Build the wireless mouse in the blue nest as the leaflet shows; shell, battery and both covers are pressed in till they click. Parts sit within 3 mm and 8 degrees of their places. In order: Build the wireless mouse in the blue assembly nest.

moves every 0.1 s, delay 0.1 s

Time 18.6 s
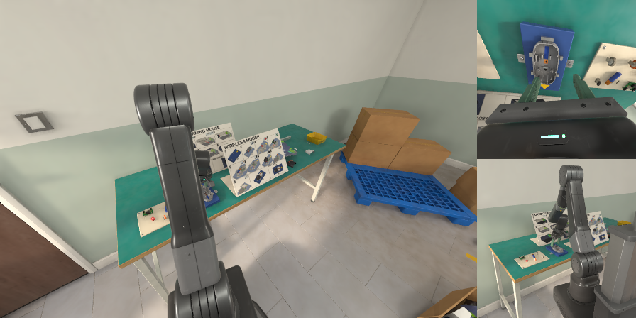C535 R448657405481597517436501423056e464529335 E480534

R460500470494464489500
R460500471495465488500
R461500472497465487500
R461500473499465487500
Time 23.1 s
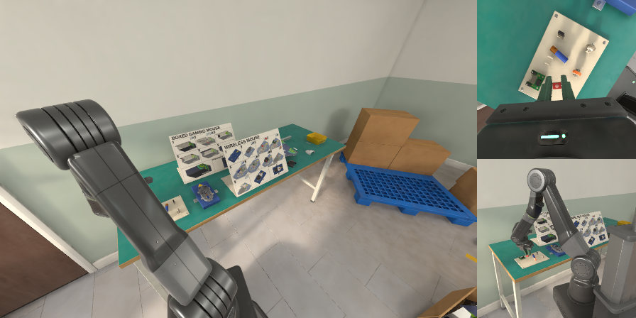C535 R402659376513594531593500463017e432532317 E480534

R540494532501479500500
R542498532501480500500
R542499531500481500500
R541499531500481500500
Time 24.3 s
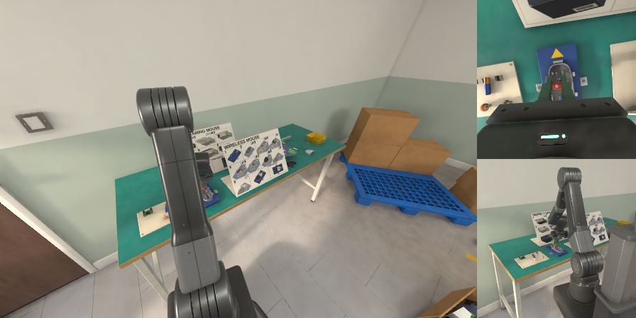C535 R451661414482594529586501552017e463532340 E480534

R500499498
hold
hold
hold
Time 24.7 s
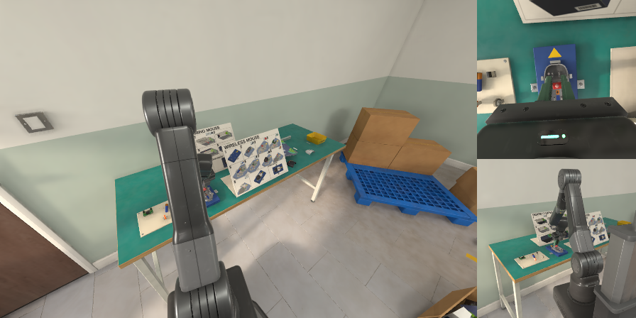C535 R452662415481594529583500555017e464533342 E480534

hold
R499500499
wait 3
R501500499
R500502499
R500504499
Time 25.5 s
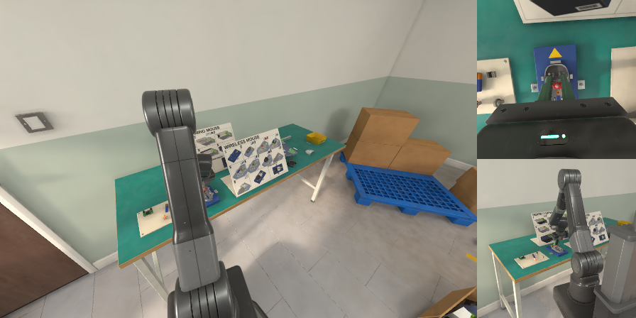C535 R452662415481594529583500555017e464533342 E480534

R500505499
R501505499
R500505499
R500504499
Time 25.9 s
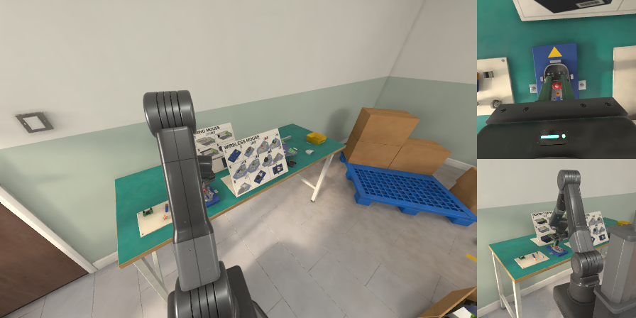C535 R452665415481594529583500555017e463534343 E480534

R500504499
R500504499
R500503499
hold
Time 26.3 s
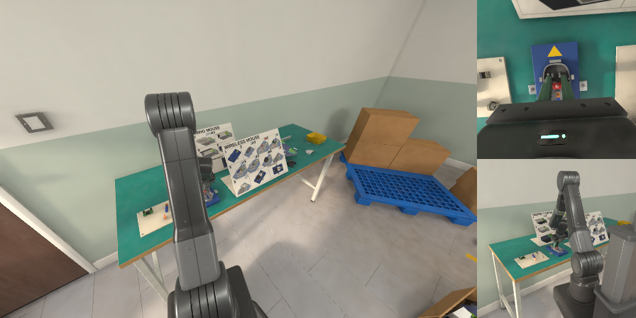C535 R452667415481594529583500555017e463535345 E480534

hold
R500500499499500500515
R500500499499500500505
R500500499500500500500
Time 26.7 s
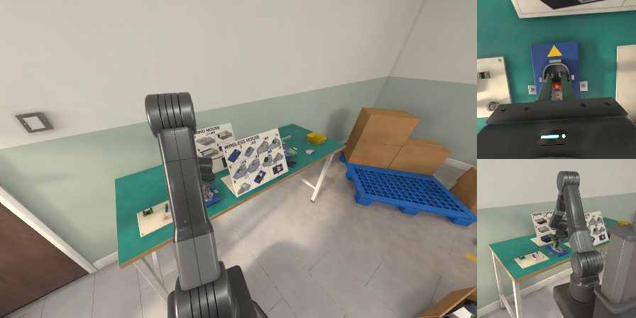C535 R452667415481594528583500555017e463535345 E480534

hold
hold
hold
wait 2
R500482499
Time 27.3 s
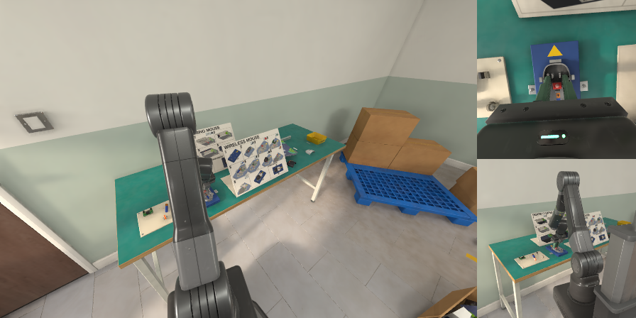C535 R452667414481594528583500555022e462535345 E480534

R498467498500500500505
R485472490
R470485482
R460494477
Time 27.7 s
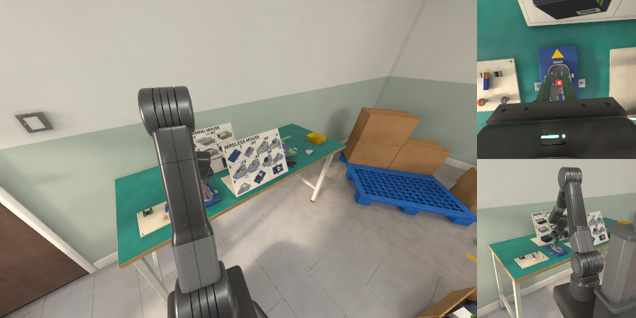C535 R449658413481594528583500555022e463530338 E480534

R458497475
R458499474
R458499474
R458499475
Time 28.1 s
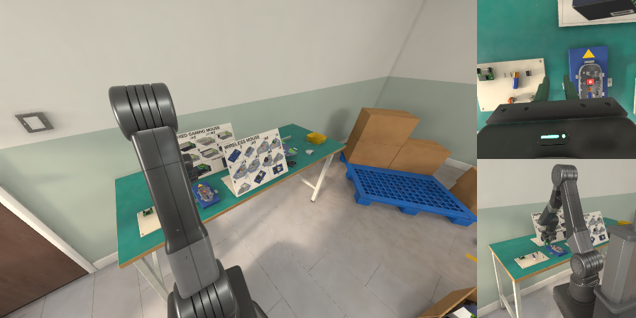C535 R431656402482594528583500555027e455528330 E480534

R459500475
R458500475
R458500475
R459499475
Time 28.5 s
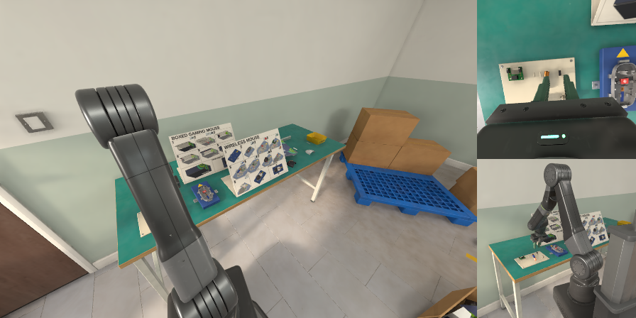C535 R412656392482594528583500555027e447528324 E480534

R460500475
R463506477
R469510481
R482507489
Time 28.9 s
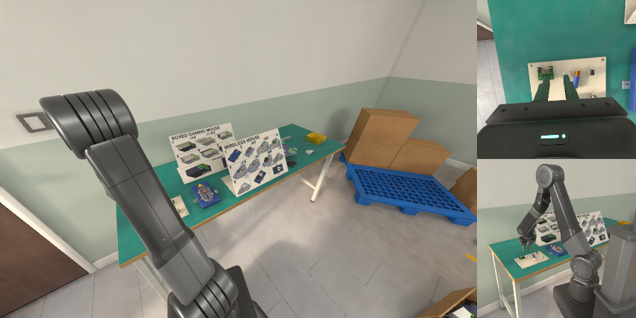C535 R394658381482594528584500555027e438530319 E480534

R495502496
hold
hold
hold
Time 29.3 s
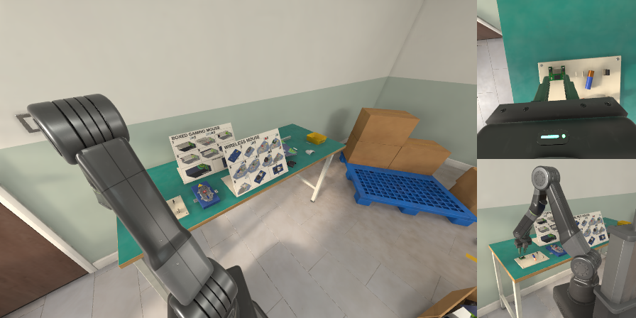C535 R389660379481594528583500555027e435531318 E480534

R501499500500501500500
R501505500
R501516500
R501521500500499500500
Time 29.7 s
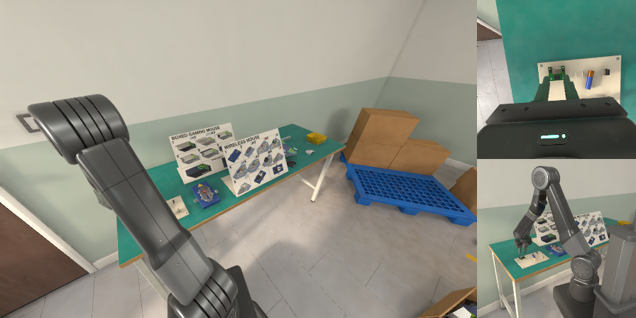C535 R389661379482594528584500554027e434532319 E480534

R501518500
R501512499
R501507499
hold
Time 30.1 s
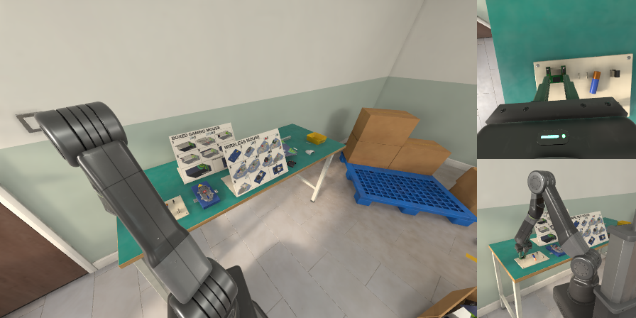C535 R389669379482594528583500555027e429536322 E480534

R501500500
R501500500500500501482
hold
R501499499500500500500
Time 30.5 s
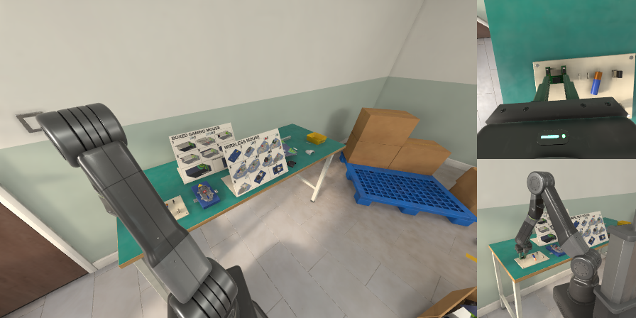C535 R389670379481594528583500555027e429537323 E480534

hold
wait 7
R501499500
hold
hold
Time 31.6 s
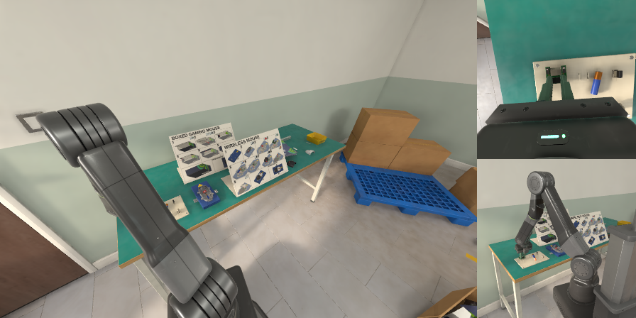C535 R389670379481594528583500555015e429536323 E480534

R501489499
R503478500
R511468504
R521466510
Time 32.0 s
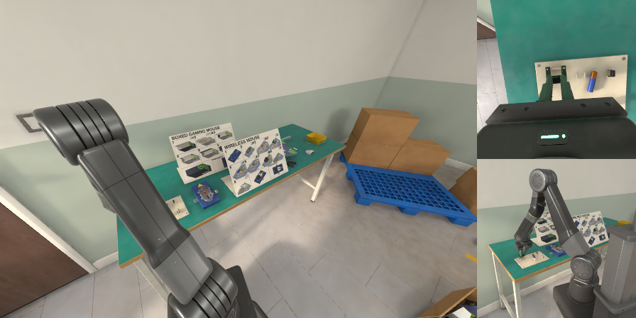C535 R390663379481594528583500555015e432534321 E480534

R534477517
R543491522
R547499524
R548500524
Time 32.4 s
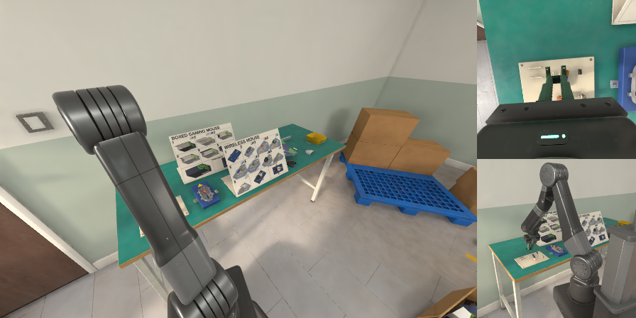C535 R406655387481594528583501555015e444528320 E480534

R547499524
R547499524
R548499524
R548500524
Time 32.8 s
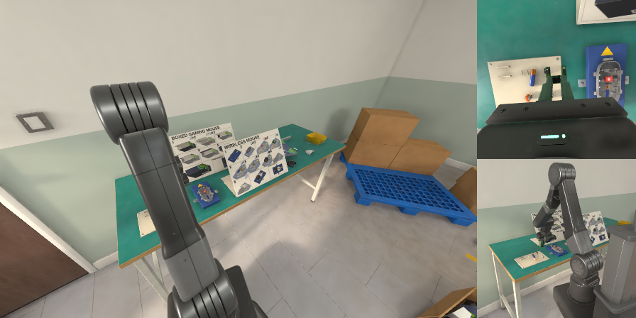C535 R427655398481594528583501555015e453527326 E480534

R547499524
R546501523
R541508521
R534513517
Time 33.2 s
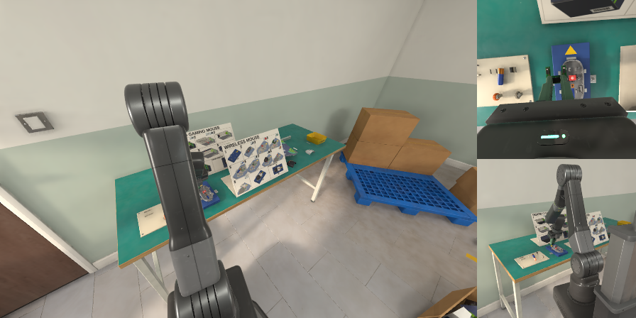C535 R447656409481594528583501555015e462528333 E480534

R519509509
hold
R500499499
hold
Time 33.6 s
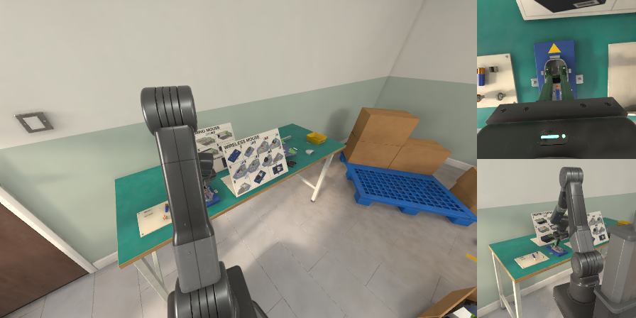C535 R454660412481594528583500555015e465531339 E480534

hold
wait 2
R499499499
hold
hold
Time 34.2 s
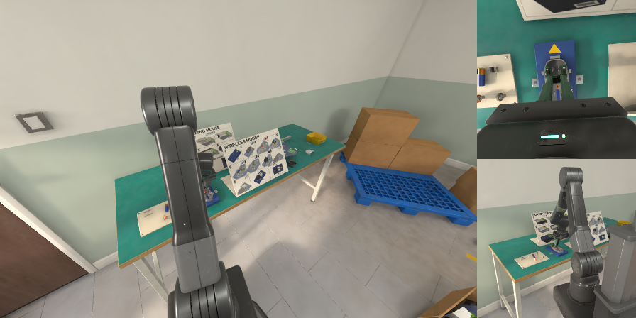C535 R454660412481594528583500555015e465531339 E480534

hold
R500501499
R500503498
R500504498
R500505499
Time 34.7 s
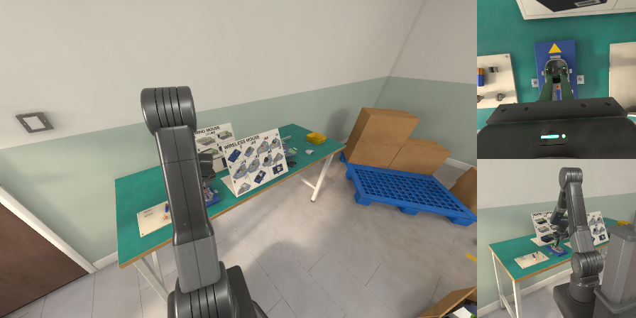C535 R454661412481594528583500555015e465531339 E480534

R501505499
R501505499
R500505499
R500505499
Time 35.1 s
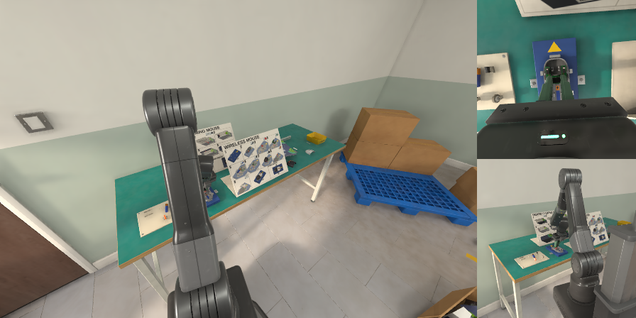C535 R454663412481594528583500555015e464532341 E480534

R500504499
R500504499
R500503499
hold
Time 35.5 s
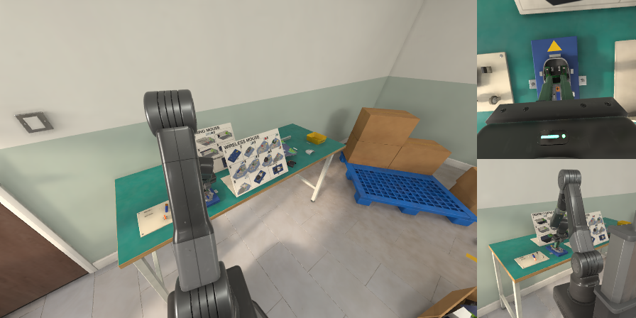C535 R454665412481594528583500555015e464533343 E480534

hold
R500501499500500500514
R500501499500500500505
hold
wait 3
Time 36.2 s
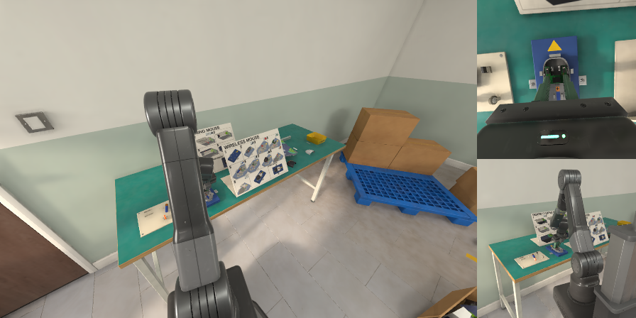C535 R454665412481594528583500555021e464533343 E480534

hold
hold
R500487499
R497475497500500500503
R483477489500503500500
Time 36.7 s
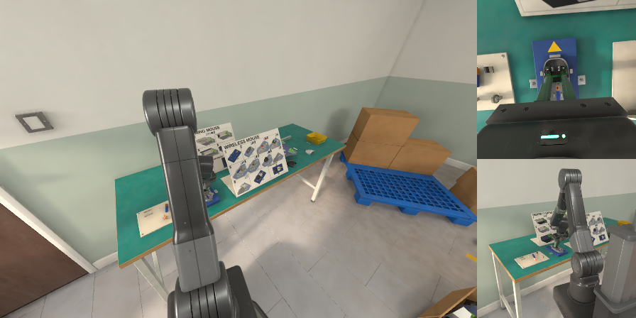C535 R454662412481594528583500555020e464532341 E480534

R468486479500505500500
R459493474500506500500
R458498472500506500500
R457500472500506500500
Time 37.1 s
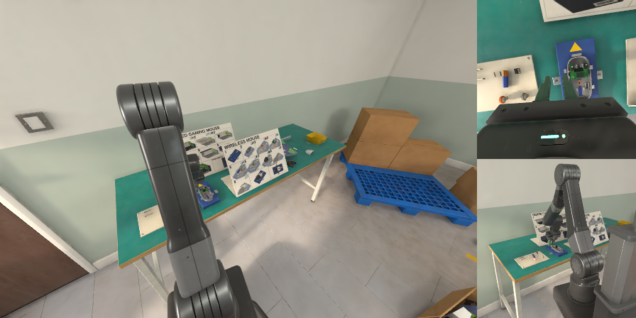C535 R439656403484594529587500549024e459528331 E480534

R456499472500506501500
R456499472501506501500
R458501473501506501500
R464510476500506501500
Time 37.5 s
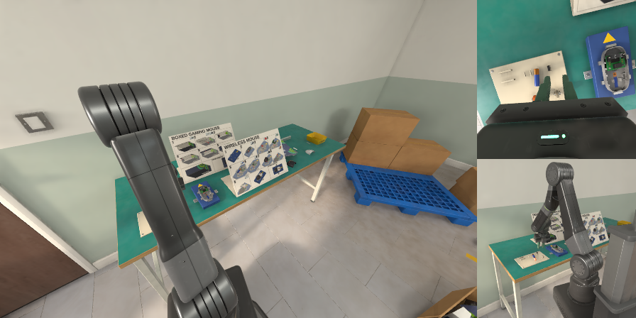C535 R420657391487594532591499540024e450527324 E480534

R472517481499506501500
R485513489
hold
R501500499
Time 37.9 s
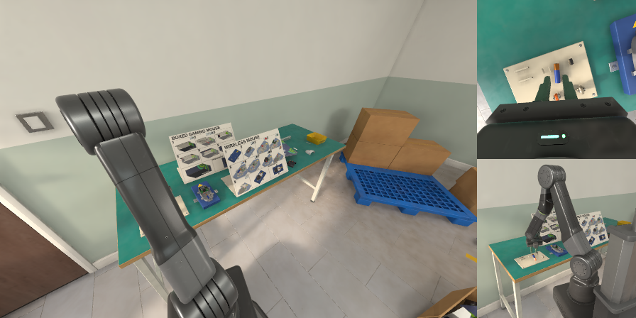C535 R410662385488594532594500534024e442530322 E480534

R501499500500500500500
hold
hold
hold
hold
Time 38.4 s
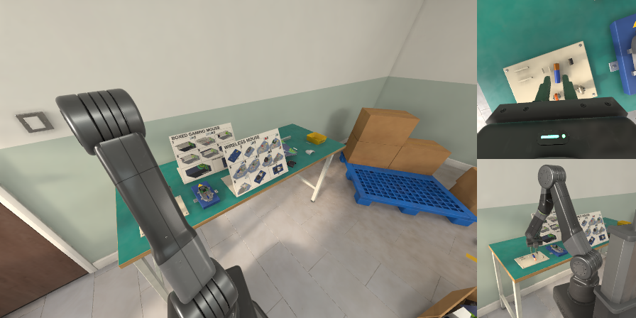C535 R409662385488594532594500534024e441530323 E480534

hold
R502499500
hold
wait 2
R501511500
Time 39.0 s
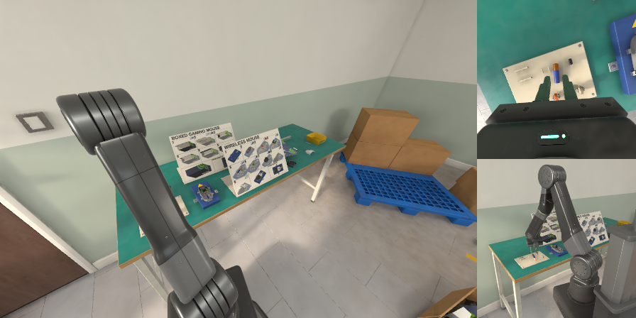C535 R410662385488594532594500534024e441530323 E480534

R501521499501499500500
R500521499
R501515499
R501510499
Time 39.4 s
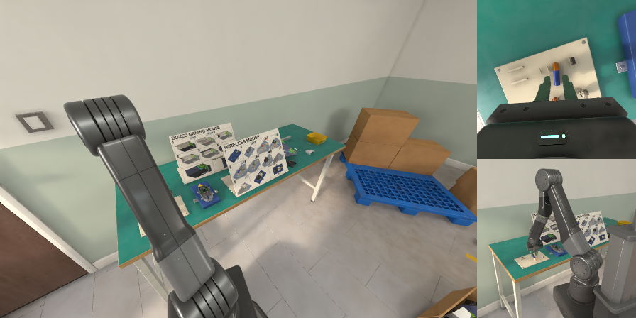C535 R410669385488594532594499535024e438533327 E480534

R501505499
hold
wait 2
R500500500500500500476
hold
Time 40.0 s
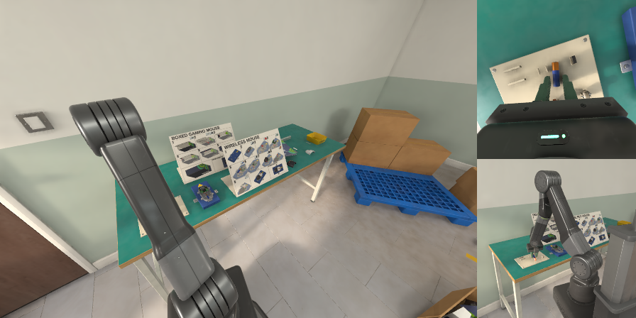C535 R410672385488594532594500535024e437535330 E480534

R501499499
hold
hold
hold
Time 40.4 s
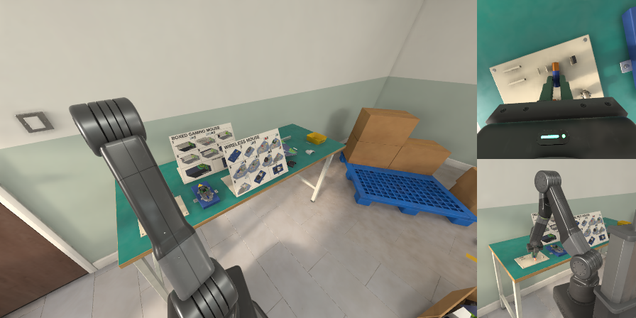C535 R410672385488594532594500535013e437535330 E480534

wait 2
R501494500
R501485501
R506470502500498500500
R513460503500495500500
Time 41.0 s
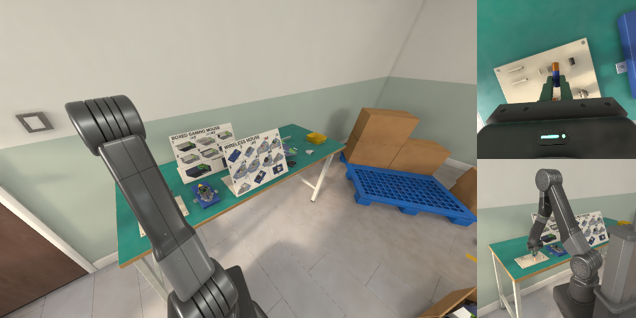C535 R410667385488594532593500536013e438534327 E480534

R527469507500495500500
R541484512499495500500
R548493516500495500500
R548497517500495499500
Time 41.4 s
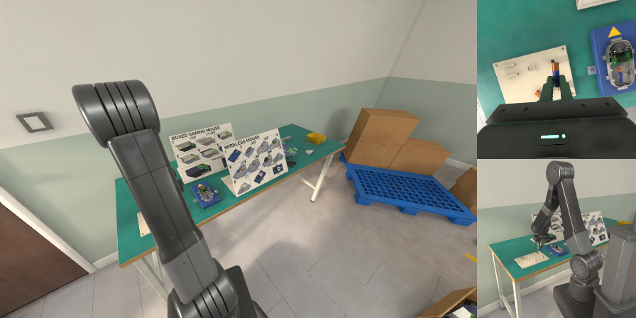C535 R424656389484594531590501543013e450526321 E480534

R549499516500496499500
R549500516500496499500
R549500516500496499500
R548502515500495499500
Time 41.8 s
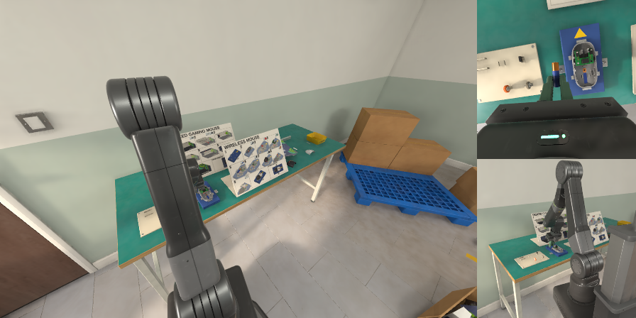C535 R445656397483594529587501549013e461525325 E480534

R540512512501495500500
R529521509501496500500
R515515505500497499500
R505504501
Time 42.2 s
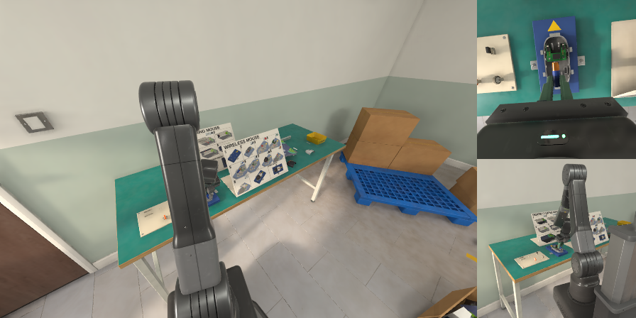C535 R460662402481594529584501555013e468527334 E480534

hold
hold
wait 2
R499500499
hold
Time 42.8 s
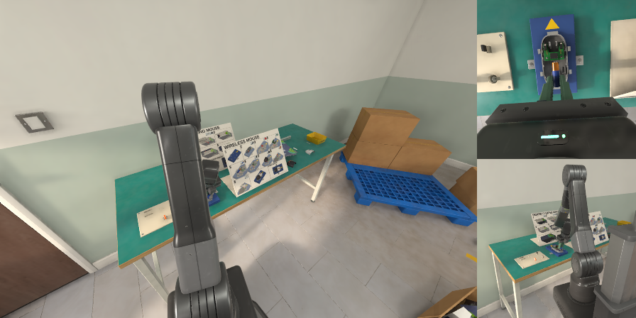C535 R461662402481594528583500555013e468528335 E480534

R499499498
hold
R500499499
hold
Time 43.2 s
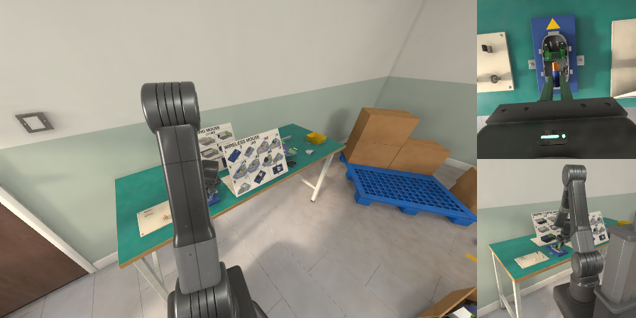C535 R460662402481594528583500555013e468528335 E480534

R500501499
R500503499
R501505499
R501505499
R500505499
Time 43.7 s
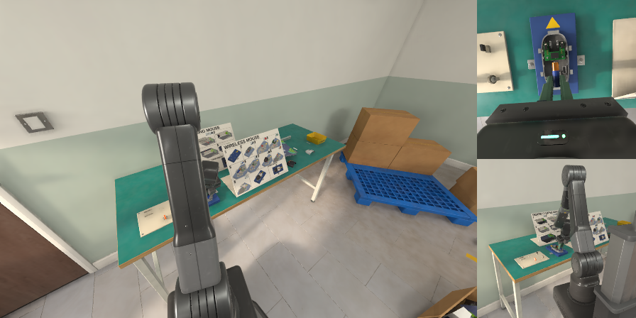C535 R461664402481594528583500555013e468529336 E480534

R500505499
R500505499
R500505499
R501504498
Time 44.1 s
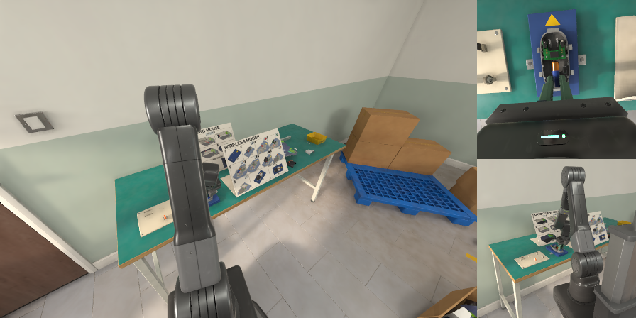C535 R461666402481594529583500555013e467530338 E480534

R501504498
R500499499500500500500
hold
hold
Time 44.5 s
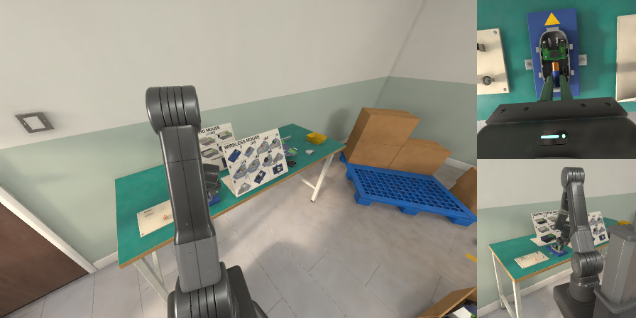C535 R461667402481594529583500555013e467531339 E480534

hold
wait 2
R501502498500500500500
R501506498
R501507498
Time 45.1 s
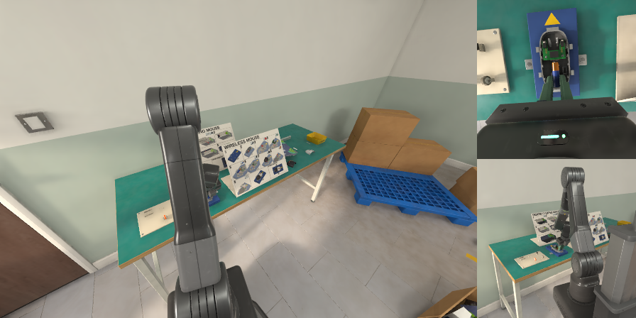C535 R461667402481594529583500555013e467531339 E480534

hold
hold
R500501498
R500498499
R500497499
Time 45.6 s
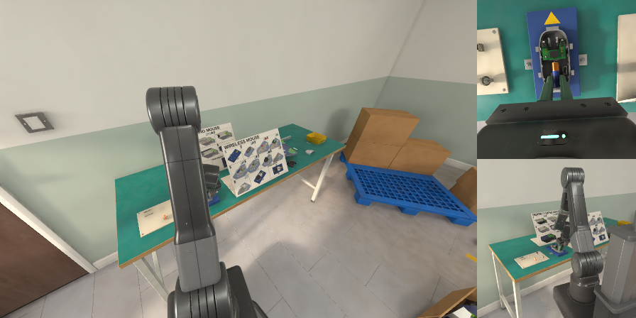C535 R461668402481594529583500555013e467531340 E480534

hold
hold
R500498499500500500514
R500499499500500500505
hold
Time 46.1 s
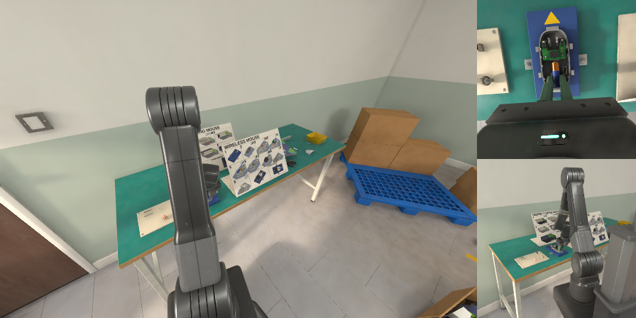C535 R461668402481594528583500555013e467531340 E480534

hold
hold
hold
hold
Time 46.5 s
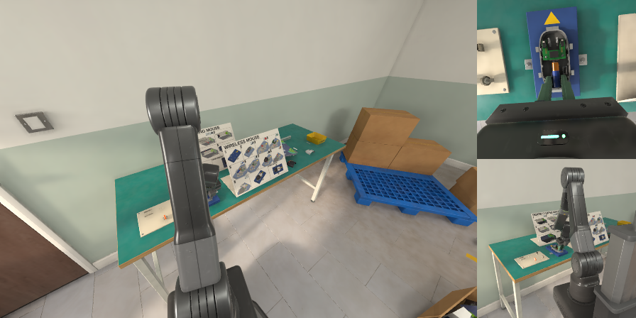C535 R460668402481594528583500555018e467531340 E480534

hold
R500486499
R498474499
R487473497
R473480496
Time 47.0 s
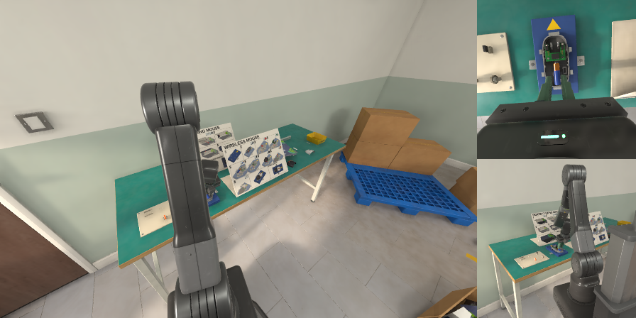C535 R459660402481594528583500555018e468528335 E480534

R462489495
R456496495
R454499495
R455500494
